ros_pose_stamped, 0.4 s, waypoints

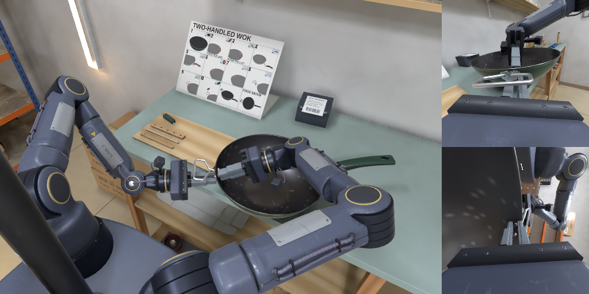R 434 -45 84, -52 78 -35, -29 22 93, 10. L 418 -18 67, 58 -81 -2, -80 -57 -19, 7. Base. Camera -97 -351 746, 64 38 -67, 51 -86 0
right_pose: {position: {x: 0.4343, y: -0.0454, z: 0.0845}, orientation: {x: 0.286, y: -0.770, z: -0.555, w: 0.132}}
right_gripper: {position: 0.0096}
left_pose: {position: {x: 0.4180, y: -0.0181, z: 0.0673}, orientation: {x: 0.599, y: -0.387, z: 0.651, w: 0.259}}
left_gripper: {position: 0.0072}
base: {forward: 0.0000, left: 0.0000, turn_left: 0.000}

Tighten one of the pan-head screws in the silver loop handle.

right_pose: {position: {x: 0.4321, y: -0.0426, z: 0.0821}, orientation: {x: 0.285, y: -0.771, z: -0.554, w: 0.132}}
right_gripper: {position: 0.0098}
left_pose: {position: {x: 0.4187, y: -0.0203, z: 0.0686}, orientation: {x: 0.599, y: -0.387, z: 0.652, w: 0.259}}
left_gripper: {position: 0.0049}
base: {forward: 0.0000, left: 0.0001, turn_left: 0.000}
